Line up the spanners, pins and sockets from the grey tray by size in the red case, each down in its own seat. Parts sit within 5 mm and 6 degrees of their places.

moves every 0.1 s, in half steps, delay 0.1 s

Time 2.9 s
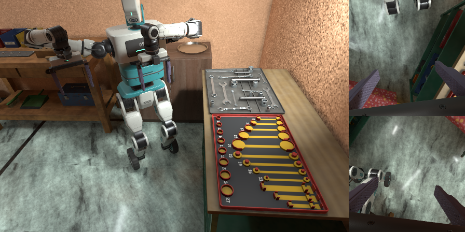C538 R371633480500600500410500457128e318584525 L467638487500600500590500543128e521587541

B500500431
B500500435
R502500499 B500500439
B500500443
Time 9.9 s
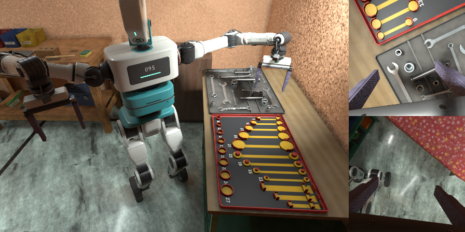C538 R389633400500600500410500457128e334583448 L622662508497600494405499532128e576612567

L505502579505474498500
L502500565505478498500e474490531
L501500552504484500500
L501500537504488500500
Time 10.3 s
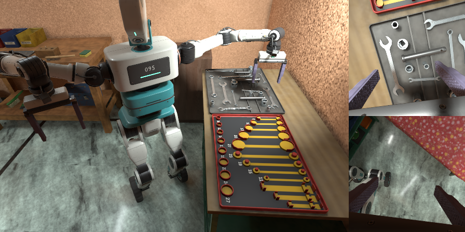C538 R389633400500600500410500457128e334583448 L623662526500600498401500512128e569611576

L501500522502492499500
L500500509
hold
hold
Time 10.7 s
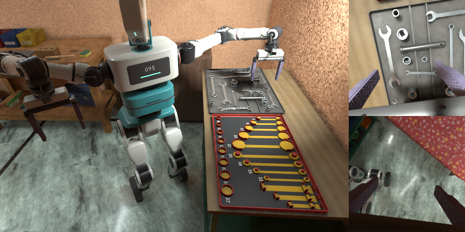C538 R389633400500600500410500457128e334583448 L623662531500600500400500506128e567611579

L500502500500500500460
L500510500500500500460
L500520500500500500460
L500538500500500500460
L500554500502500499460
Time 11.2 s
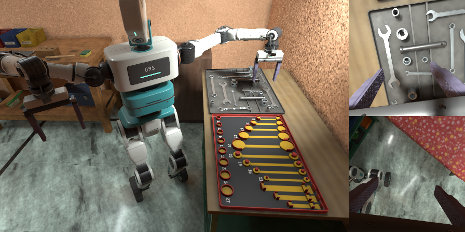C538 R389633400500600500410500457128e334583448 L623665531500600500400500506094e566611579

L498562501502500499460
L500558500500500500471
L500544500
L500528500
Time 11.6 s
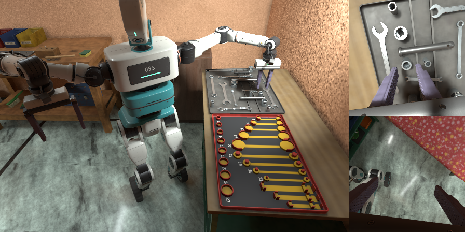C538 R389633400500600500410500457128e334583448 L623677531500600501400500506041e566610580

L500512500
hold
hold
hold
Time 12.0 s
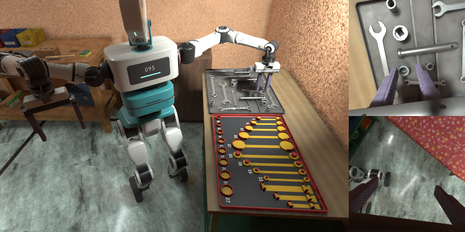C538 R389633400500600500410500457128e334583448 L623681531500600501400500506041e566610580

L506500504
L516500511
L522502514
L524504514e505508496
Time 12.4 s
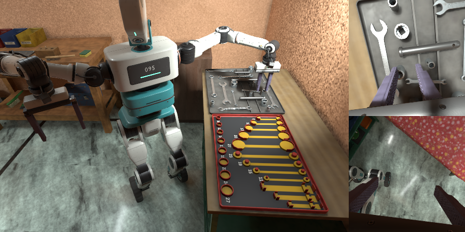C538 R389633400500600500410500457128e334583448 L624681532500600500400500506041e566610579

L518512512
L511518506
L503524503
L500526500
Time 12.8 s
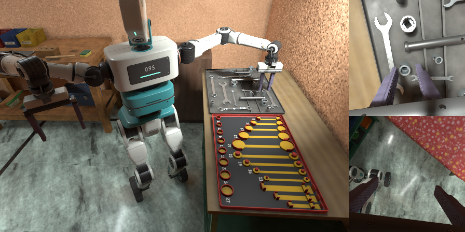C538 R389633400500600500410500457128e334583448 L628683535500600500400500506041e567611578

L500524500
L500520500
L500514500
L500508500500500500460
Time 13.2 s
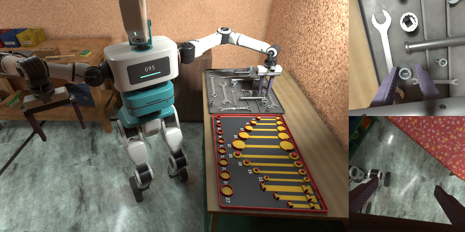C538 R389633400500600500410500457128e334583448 L628688535500600500400500506041e567611578

hold
hold
hold
hold
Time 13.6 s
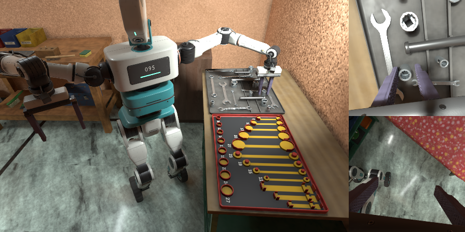C538 R389633400500600500410500457128e334583448 L628689535500600500400500506038e568611578

hold
L500498500
L500490500
L500476500
L500454500
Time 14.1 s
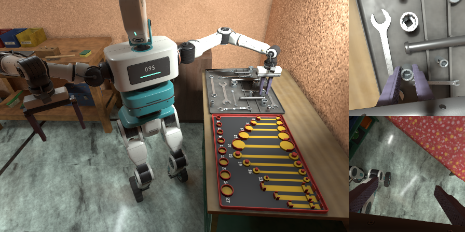C538 R389633400500600500410500457128e334583448 L628689535500600500400500506027e567611578

L496438495
L479442478e497504503
L461456456
L441472432
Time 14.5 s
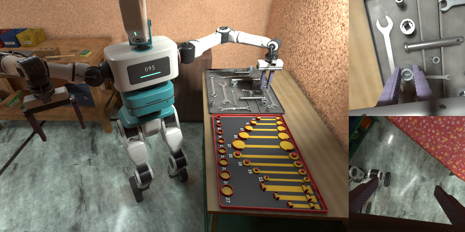C538 R389633400500600500410500457128e334583448 L626677533500600500400500506027e567611578

L427486414498502501500
L419494407
L419498407e523504472
L419500407e529508463
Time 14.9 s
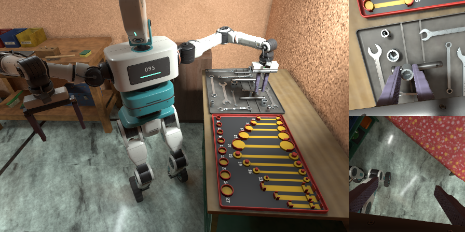C538 R389633400500600500410500457128e334583448 L612673515501600500400501507027e568610577

L419500407e534508454
L419500407
L419500407501502502500
L419500407
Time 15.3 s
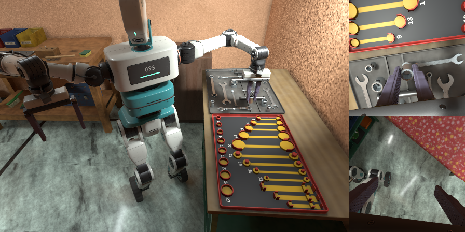C538 R389633400500600500410500457128e334583448 L594673495501600500400501507027e575612567

L419500407
L419500407498500501500
L419498407
L419498407
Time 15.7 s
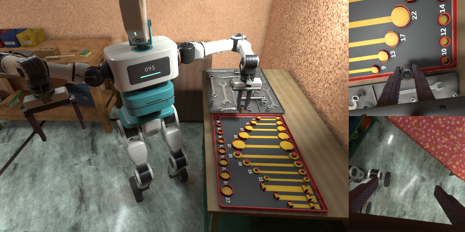C538 R389633400500600500410500457128e334583448 L577674474500600501400500508027e584613548

L419500407
L420502409e503502385
L423506410498502501500e493500385
L430516417e485506397
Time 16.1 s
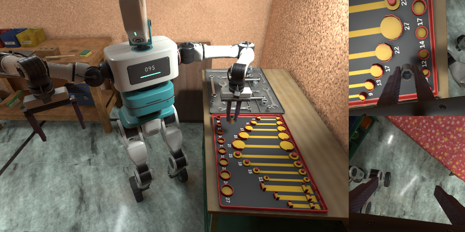C538 R389633400500600500410500457128e334583448 L561674456500600501400500508027e587615522

L439526431e481508414
L462532458e486510449
L486532482e494512481
L498520495e500508500
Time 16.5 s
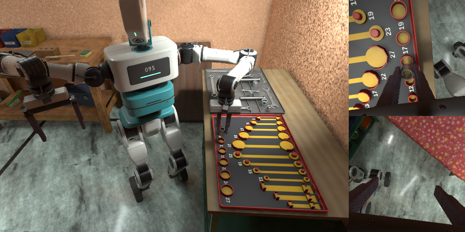C538 R389633400500600500410500457128e334583448 L547679439500600501400500509027e584616504

Le502502504
hold
hold
hold
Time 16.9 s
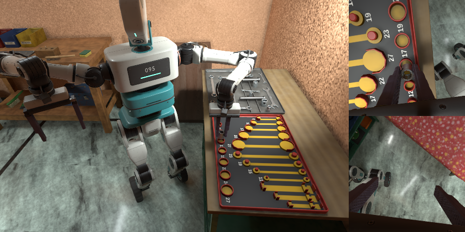C538 R389633400500600500410500457128e334583449 L546682438500600500400500509027e584617503

hold
L501500497502500499500
L502502495504500500500
L502508495504500500500
L500514496504500500500
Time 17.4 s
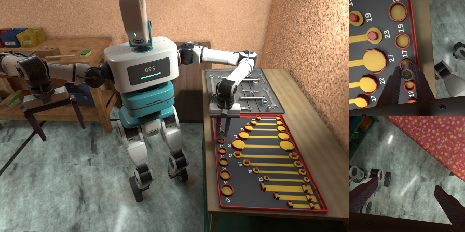C538 R389633400500600500410500457128e334583449 L547682438500600501400500509027e584617502

L499518498
L500522500
L500520500
L500516500
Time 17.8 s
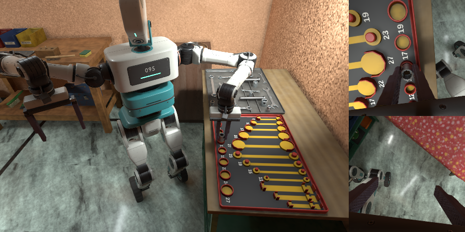C538 R389633400500600500410500457128e334583449 L547685437500600504400499509027e583619501

L500510500
hold
hold
L500500500
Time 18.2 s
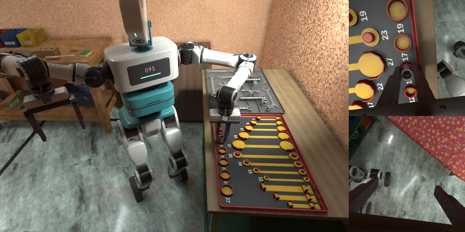C538 R389633400500600500410500457128e334583449 L547688437500600503400499509027e583620501

hold
hold
L500500500500500500510
L500500500500500500507
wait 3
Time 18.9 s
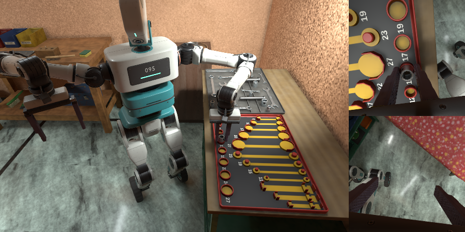C538 R389633400500600500410500457128e334583449 L547688437500600503400499509034e583620501

L500494500
L500484500
L500472500
L503460503
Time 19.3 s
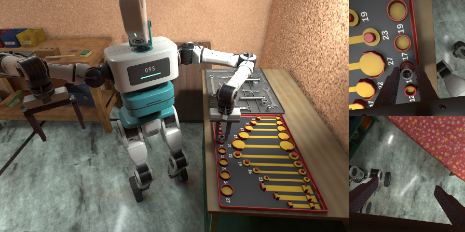C538 R389633400500600500410500457128e334583449 L547686437500600503400499509034e583619501

L514452511
L532452523
L558462542
L583474559
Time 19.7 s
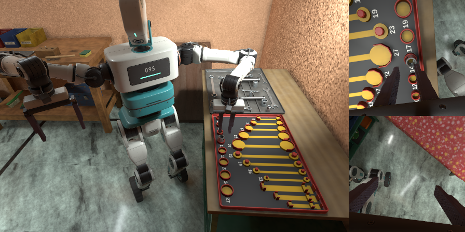C538 R389633400500600500410500457128e334583449 L552676441500600503400499509034e584616504

L595486571498498501500
L599496574
L598500572499500498500
L600500572
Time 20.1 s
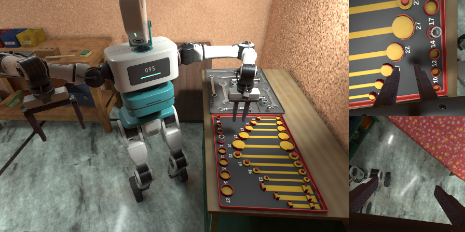C538 R389633400500600500410500457128e334583449 L572673456499600502400499508034e587615526

L598500572e490490581
L598500572500498500500
L600502572
L600502572
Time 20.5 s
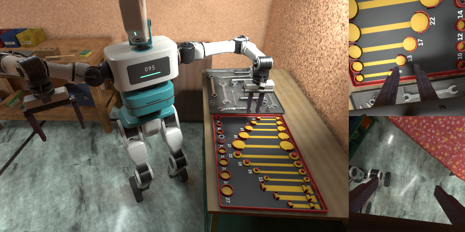C538 R389633400500600500410500457128e334583448 L594673473499600501400499507034e585613544

L599502570499500498500
L597506571
L588518564499498498500
L572528553
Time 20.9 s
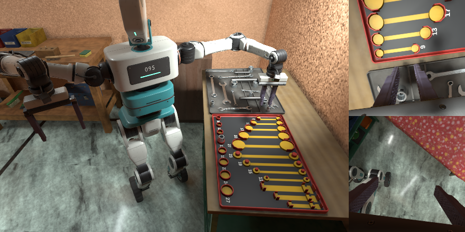C538 R389633400500600500410500457128e334583448 L612674486499600500400499507034e582613554

L546534534
L523530516
L506518504
hold
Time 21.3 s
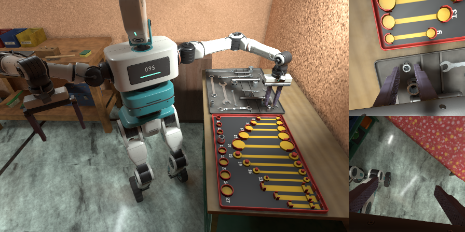C538 R389633400500600500410500457128e334583448 L623681495499600500400499506034e581613557

hold
L500500500
L500502500
L500508500
L500516500
